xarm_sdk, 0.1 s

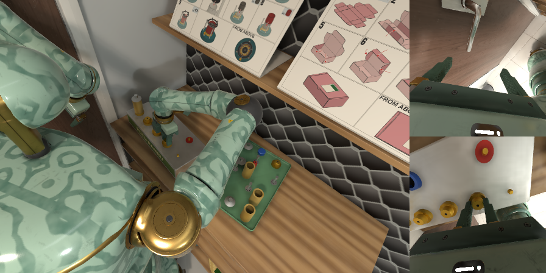R 444 -39 104, -1 0 -100, -58 -81 1, 26. L 309 251 283, 2 67 -74, -25 -72 -65, 110. Base. Camera -32 -308 772, 63 15 -76, 32 -94 8
right.set_servo_cartesian([444.5, -38.9, 103.6, 179.7, 0.2, -35.7])
right.set_gripper_position(202)
left.set_servo_cartesian([309.4, 251.1, 282.9, -138.7, 8.7, -11.8])
left.set_gripper_position(850)
base.move(0.0, 0.0, 0.0)

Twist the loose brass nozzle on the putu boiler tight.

right.set_servo_cartesian([445.1, -40.1, 103.2, 179.6, 0.2, -36.2])
right.set_gripper_position(364)
left.set_servo_cartesian([309.6, 250.7, 282.9, -138.7, 8.7, -11.8])
base.move(-0.1, 0.0, 0.0)
